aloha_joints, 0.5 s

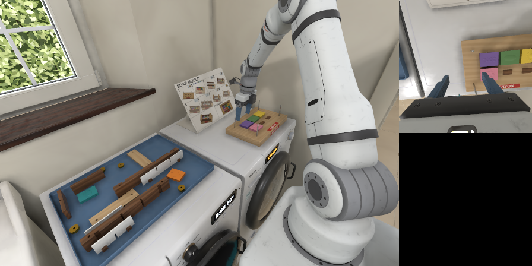R joints 40 33 99 5 43 -44, 505 -350 999, 10 0 -100, 2 -100 0, 78. Torso joints 559. Base. Camera 78 351 1424, 61 -57 -54, -71 -70 -7
[0.691, 0.581, 1.731, 0.092, 0.758, -0.772, 0.71, 0.559, 0.000, 0.000, 0.000]

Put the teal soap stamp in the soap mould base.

[0.454, 0.534, 1.840, 0.064, 0.689, -0.498, 0.71, 0.559, 0.000, 0.000, 0.000]
